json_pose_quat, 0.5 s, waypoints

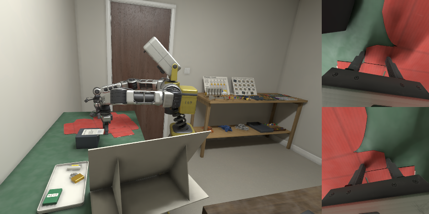R 608 -201 15, -2 6 -100, 43 -90 -6, 61. L 473 75 14, 2 -5 -100, 44 -90 6, 61. Base. Camera 157 1174 517, -4 -96 -28, -100 3 6
{"right": {"position": [0.608, -0.201, 0.015], "rotation": [0.030, -0.974, -0.222, 0.005], "gripper": 0.061}, "left": {"position": [0.473, 0.075, 0.014], "rotation": [0.028, 0.973, 0.227, 0.006], "gripper": 0.061}, "base": [0.000, 0.000, 0.000]}

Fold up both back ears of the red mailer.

{"right": {"position": [0.552, -0.226, 0.013], "rotation": [0.032, -0.993, -0.110, 0.004]}, "left": {"position": [0.483, 0.072, 0.012], "rotation": [0.033, 0.993, 0.115, 0.002]}}
